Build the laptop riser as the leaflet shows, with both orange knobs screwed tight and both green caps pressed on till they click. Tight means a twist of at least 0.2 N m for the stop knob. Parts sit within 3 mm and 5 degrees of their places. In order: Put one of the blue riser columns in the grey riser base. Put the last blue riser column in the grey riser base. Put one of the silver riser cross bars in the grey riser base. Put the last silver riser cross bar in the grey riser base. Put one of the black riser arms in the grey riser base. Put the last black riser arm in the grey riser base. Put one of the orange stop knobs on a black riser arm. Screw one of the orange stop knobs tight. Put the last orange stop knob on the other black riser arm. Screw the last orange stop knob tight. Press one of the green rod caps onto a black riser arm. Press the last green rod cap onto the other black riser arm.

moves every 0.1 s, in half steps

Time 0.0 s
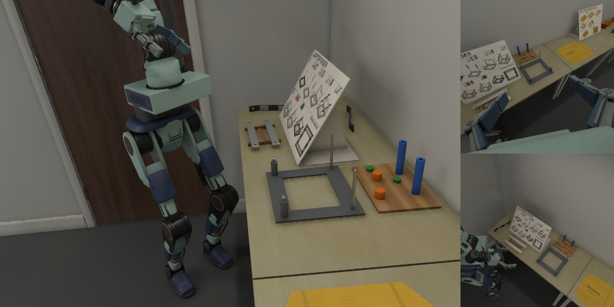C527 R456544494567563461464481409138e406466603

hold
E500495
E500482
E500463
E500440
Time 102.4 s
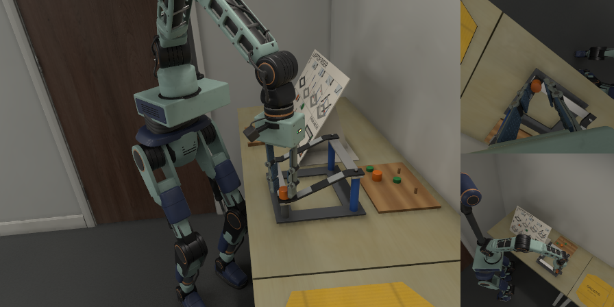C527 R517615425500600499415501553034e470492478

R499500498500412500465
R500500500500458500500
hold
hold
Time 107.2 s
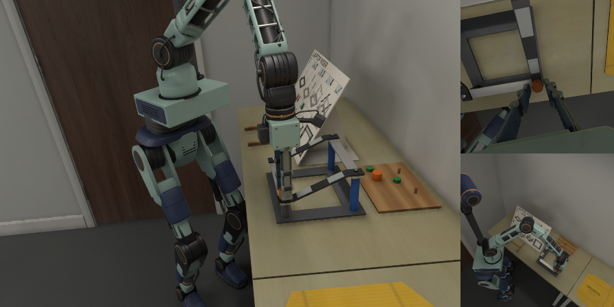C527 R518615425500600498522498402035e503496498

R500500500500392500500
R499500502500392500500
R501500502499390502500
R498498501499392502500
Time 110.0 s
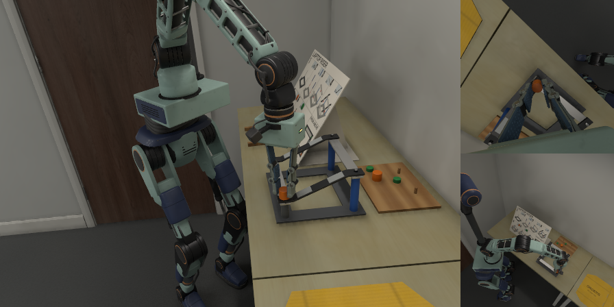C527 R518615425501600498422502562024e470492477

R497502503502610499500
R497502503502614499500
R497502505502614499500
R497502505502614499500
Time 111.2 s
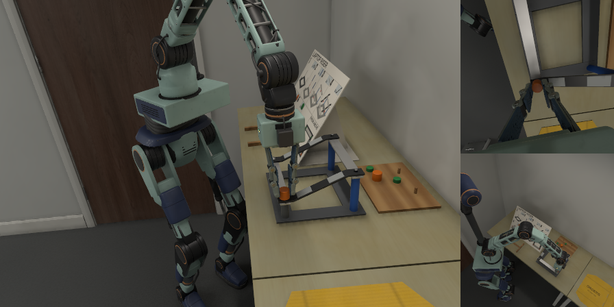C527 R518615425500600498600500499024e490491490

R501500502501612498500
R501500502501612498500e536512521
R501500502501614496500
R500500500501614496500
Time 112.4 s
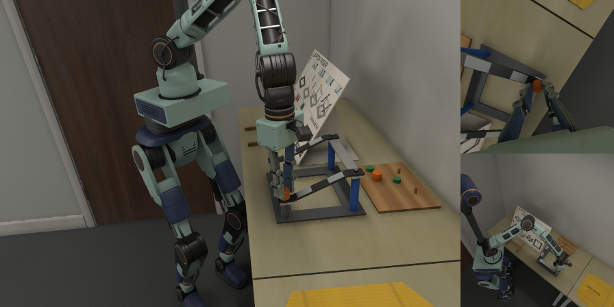C527 R518615425500600499422499438024e509501502

R499500498500542500500
hold
hold
R499500498499500498511
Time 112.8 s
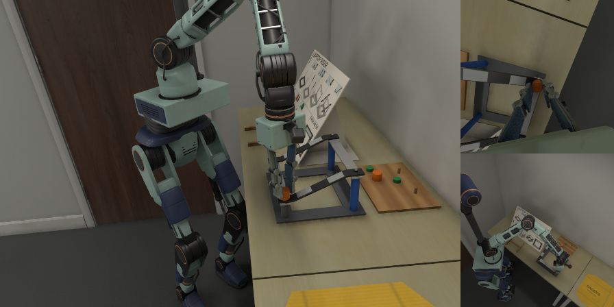C527 R518615425500600499416499446024e511502502

hold
hold
R501500502
R501500502500492500500
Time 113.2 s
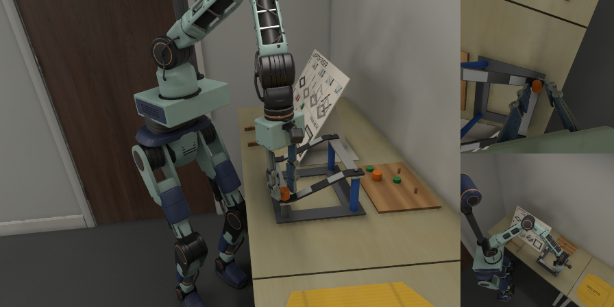C527 R517615425501600498415500447035e510501502

R501500502501454502500e495496497
R500500500501412502500
R502502499498394501500
R500500500498390501500
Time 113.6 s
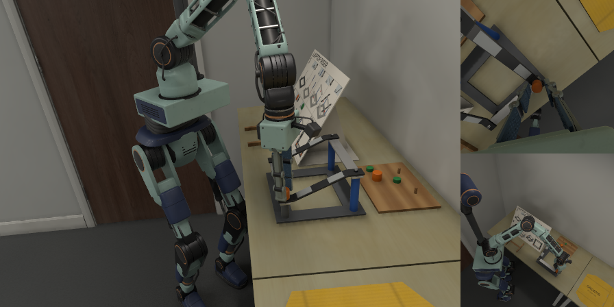C527 R518616425501600498464499407035e507499500

R501500502499390502500
R501500502499390502500
R500500500500392500500
R498498501500390500500
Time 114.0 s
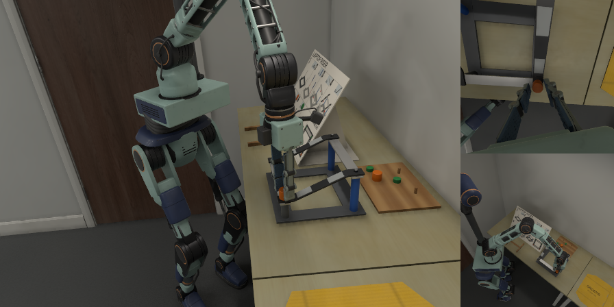C527 R518616425500600498544498410035e501495496

R500498500498390501500
R501500502499390502500
R499500502499390502500
R498500501501390502500
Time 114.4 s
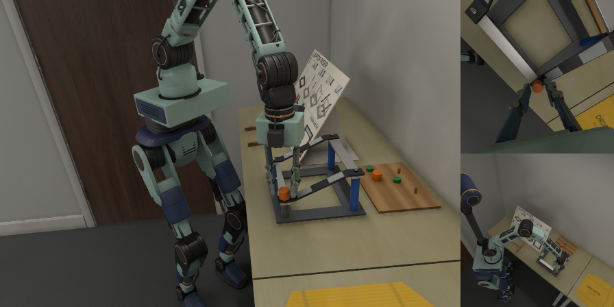C527 R518616425500600498596499472035e494492493

R498500501501390502500
R500500500500390500500
R500500500500390500500
R498500501498390501500
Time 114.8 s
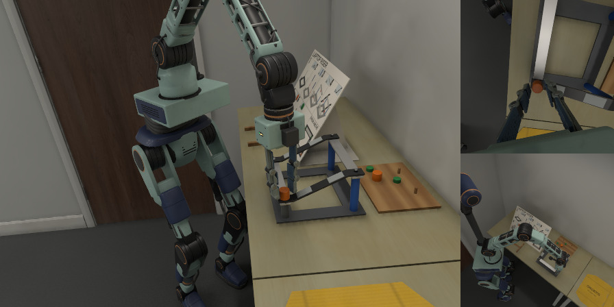C527 R517616425501600498586500552035e487491488

R500500500498392501500
R500500500501390502500
R498500499501390502500
R498502501500390500500
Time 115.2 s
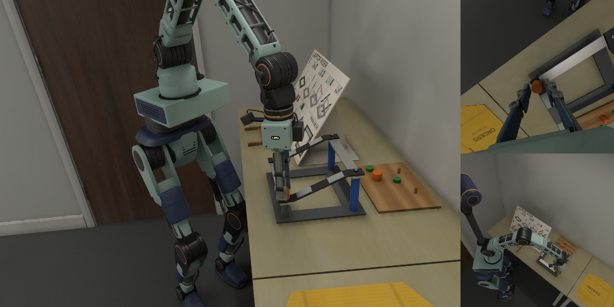C527 R517616425501600499521501598035e480490484

R500500500498390501500
R500500500498390501500e477502486
R500500500501390502500
R500500500501392502500
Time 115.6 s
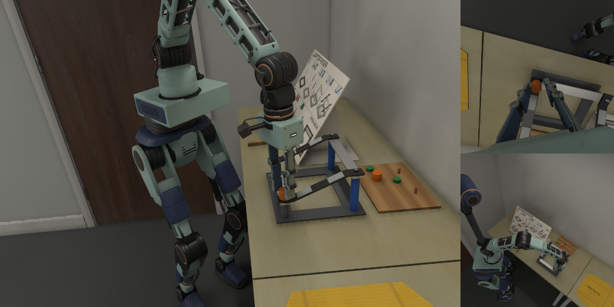C527 R517616425500600499442501581035e474491480

R499500498498392501500
R500500500498398501464
R500500500500434500500
hold
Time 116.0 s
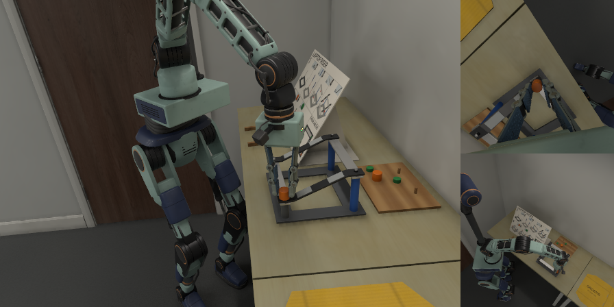C527 R518616425501600499406501535025e469493477

hold
hold
hold
R496500501500508500500
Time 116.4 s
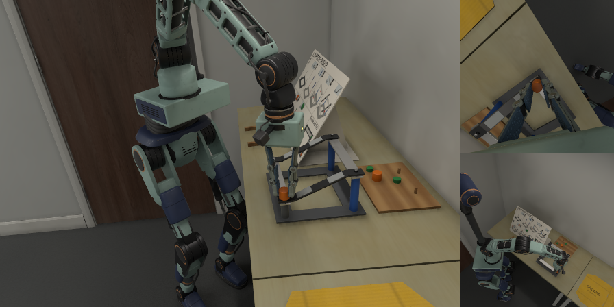C527 R518616425501600499406501535024e469493477

R496500501500546500500
R496500501500590500500
R496500501502610499500
R496500501502614499500
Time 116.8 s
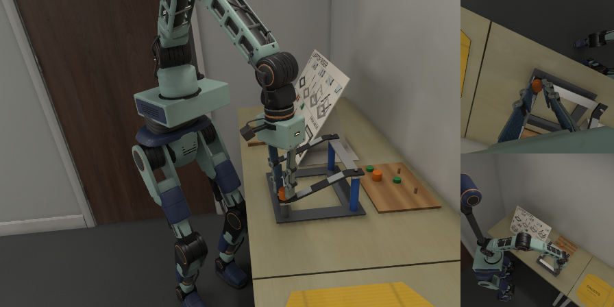C527 R518616425501600499436502577024e473491479

R497500503502614499500
R497500503500614500500
R497500503502614499500
R497500503502614499500
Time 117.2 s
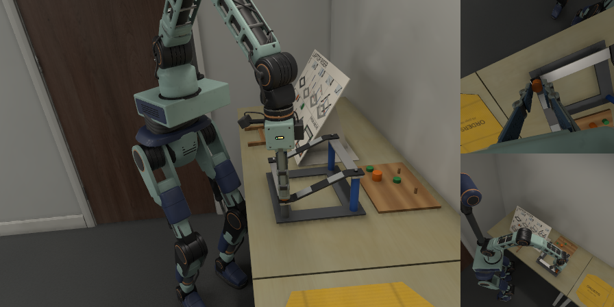C527 R518616425502600498513502599024e479490483

R497500503502614499500
R497500505502614499500
R497502505504614499500
R499502504504612499500
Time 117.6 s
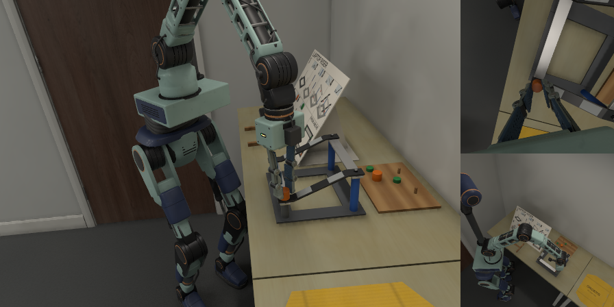C527 R518616425501600497582501557024e486490488

R499502504504612499500
R499502504503612497500
R499502504503614497500
R501502502501614498500
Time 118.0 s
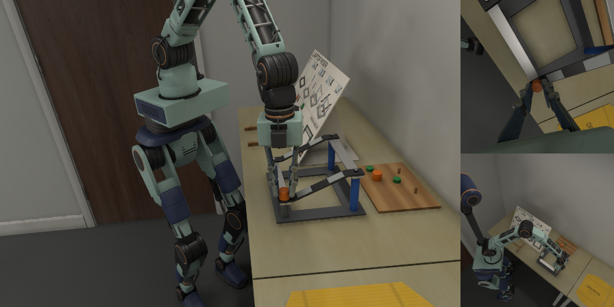C527 R518616425500600498595499468024e493492492

R501502502501612498500
R501502502501612498500
R501502502501614498500
R501502502499614498500
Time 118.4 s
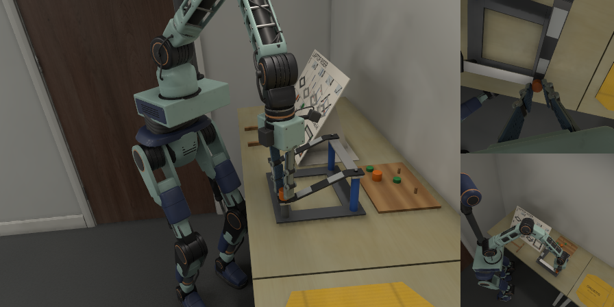C527 R518616425500600499542499409024e499495495

R501502502499614498500
R502502499499614498500
R502502499499614498500e536522521
R502502499501612498500
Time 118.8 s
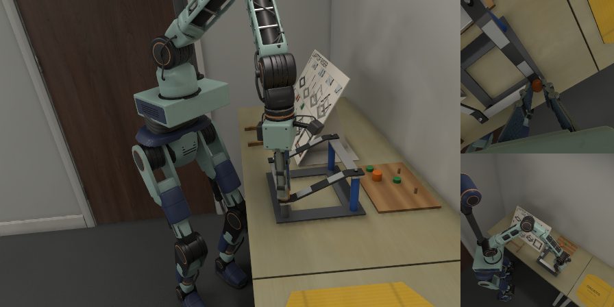C527 R517616425500600499461499408024e506498499

R499502498501612498500
R499500498502606499500
R499500498502568499500
R499500498500526500500
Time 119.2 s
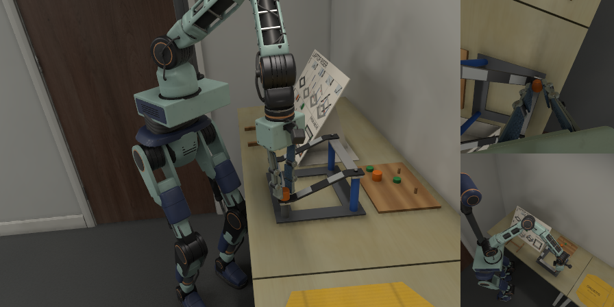C527 R517616425500600499416499446024e511502502

hold
hold
R499500498499502498511
hold
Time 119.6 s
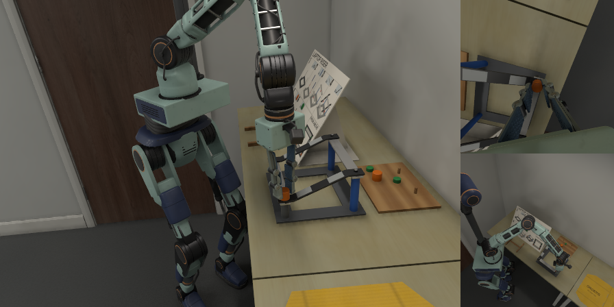C527 R517616425500600499415500447025e511502502

R499500498500500500500
hold
R502500501500492500500
R502500501500454500500
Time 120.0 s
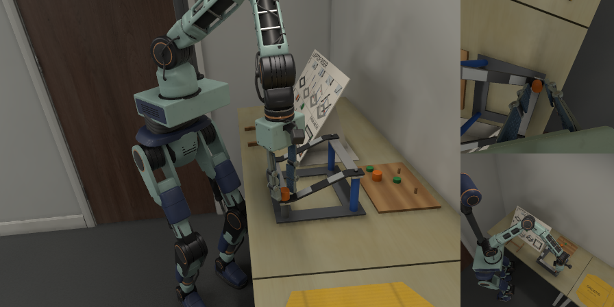C527 R518616425500600499419500442035e511502502

R500500500498414501500
R500500500498394501500
R501500502499392502500
R502500499499390502500
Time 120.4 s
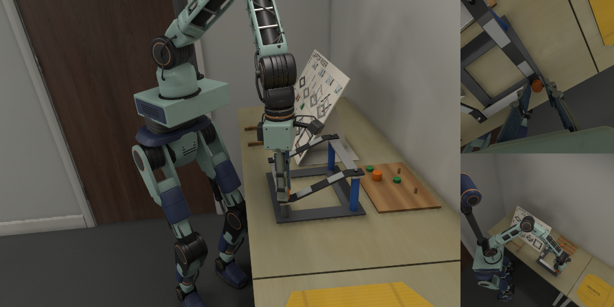C527 R518616425500600498473498404035e506498499

R500500500501388502500e474486485
R500500500500390500500
R501500502500390500500
R499498502498390501500
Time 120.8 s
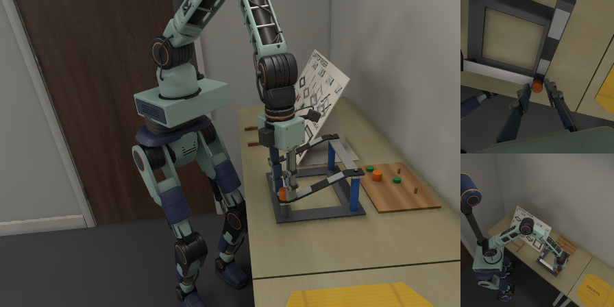C527 R518616425500600498561498421035e500495496

R499500502499390502500
R500500500499392502500
R500500500501390502500
R498500501500390500500
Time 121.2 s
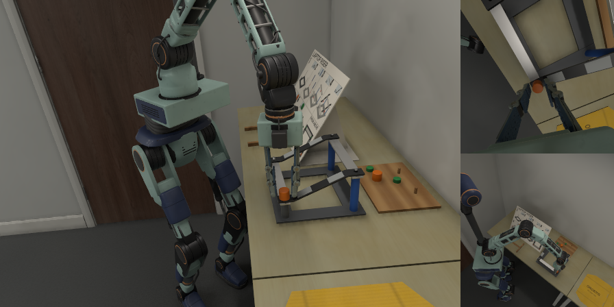C527 R518616425500600498600500491035e493492492

R500500500500390500500
R498500501501390502500
R498500501501392502500
R498500501498392501500
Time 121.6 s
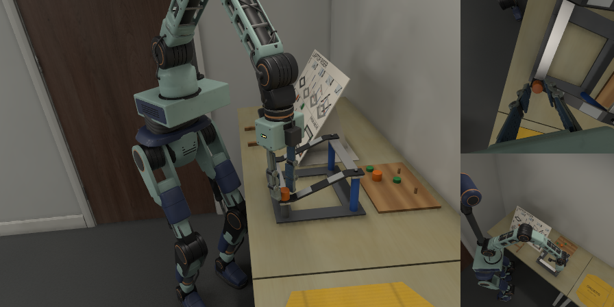C527 R517616425500600498574501567035e486491487

R500500500498390501500
R500500500500390500500
R500500500501392502500
R499500498501390502500
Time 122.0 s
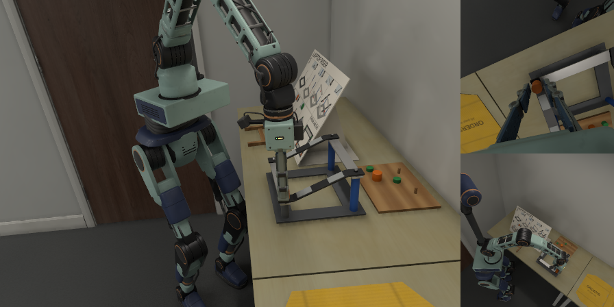C527 R517616425501600498501502600035e479491483

R500500500500390500500
R498500499500390500500
R500500500498390501500
R502500499498390501500
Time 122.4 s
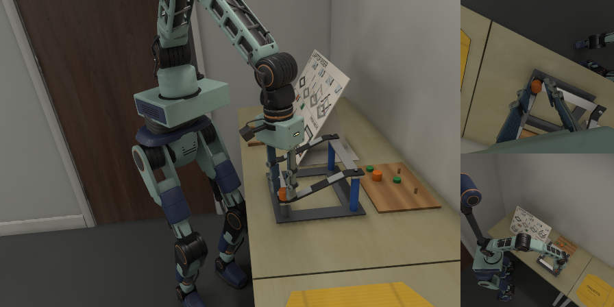C527 R517616425501600498427502569035e472492479

R500502500500398500465
R499500498500436500500
R500500500
hold
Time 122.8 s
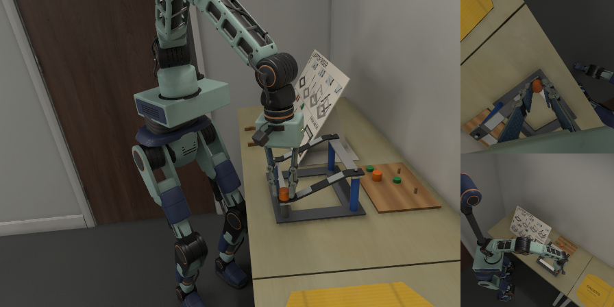C527 R518616424501600498407502536025e468493476

hold
hold
R499500502500508500500
R497500503502546499500
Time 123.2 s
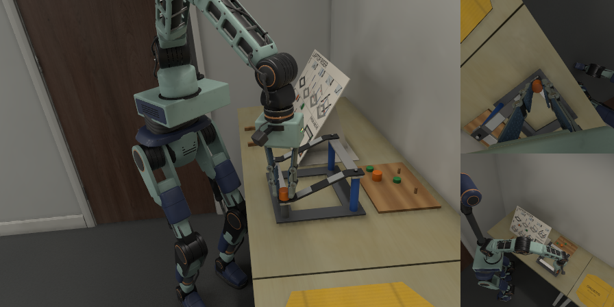C527 R518616424501600498409502541024e468493476

R497500503502588499500
R497500505502610499500
R497500505502612499500e539490526
R499500504502614499500
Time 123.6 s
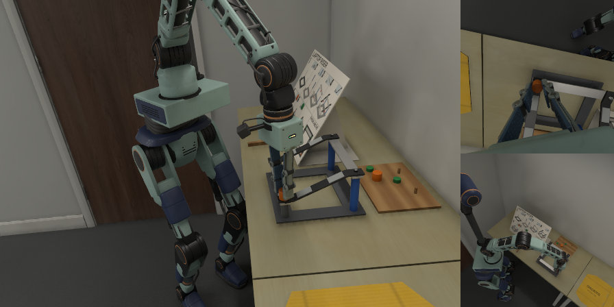C527 R517616425502600498464502593024e474491480

R499500504502614499500
R499500504502614499500
R499500504502612499500
R499500504502614499500
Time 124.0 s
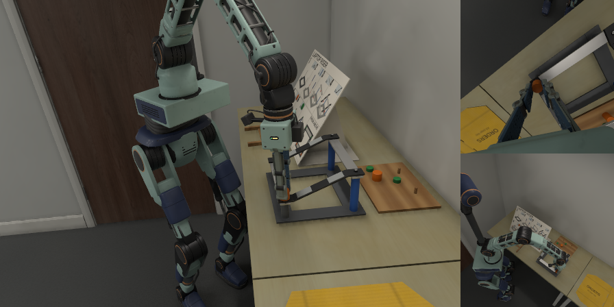C527 R517616425501600497544502590024e481490485

R501500502502614499500
R501500502504616499500
R501500502503614497500
R501502502501610498500
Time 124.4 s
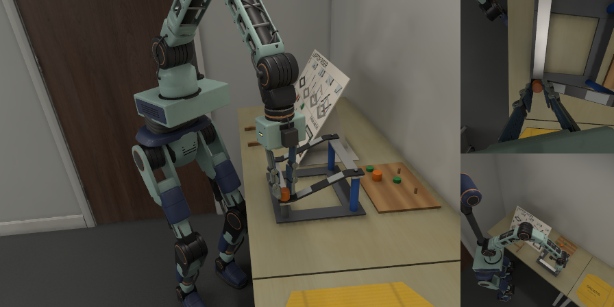C527 R518616425500600498596501526024e489491489

R501502502501610498500
R501502502501610498500
R500502500501610496500
R500502500501610496500
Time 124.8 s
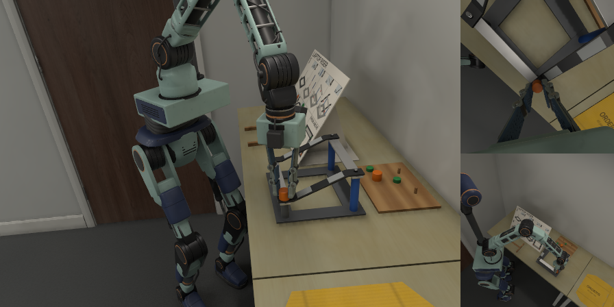C527 R518616425500600498585499448024e496493493

R500500500501610496500
R500500500499612498500
R500500500499610498500
R500500500499610498500
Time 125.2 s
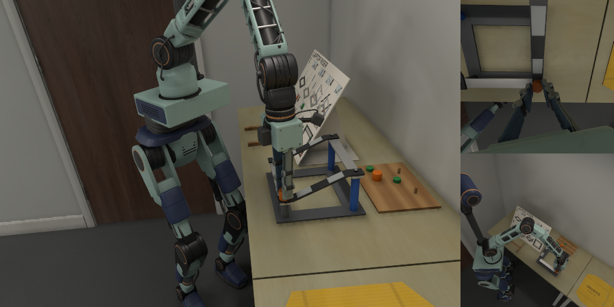C527 R518616425500600499519499402024e502496497

R499500498499610498500
R499500498499610498500
R498500499499610498500
R498500499502608499500
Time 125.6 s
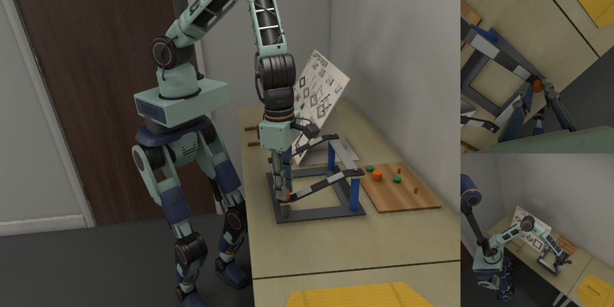C527 R518616425501600498441499419024e508499500

R498500499502604499500e532526515
R498500501502566499500
R498500501500526500500
hold
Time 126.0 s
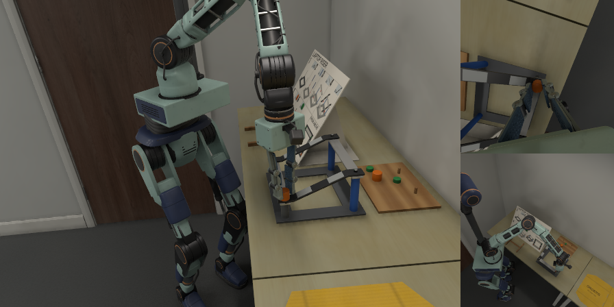C527 R518616425501600499415500447024e512503502

hold
R500500500500502500513
hold
hold
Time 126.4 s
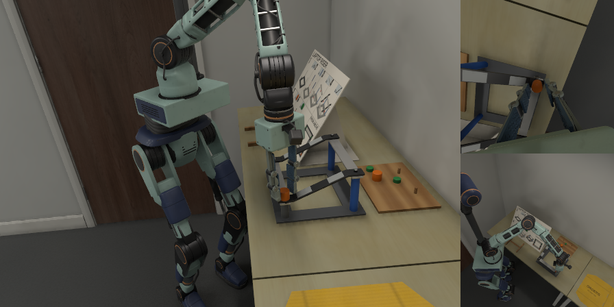C527 R517616425501600499415500448037e512503502

R500502500
hold
R500500500
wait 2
R500476500
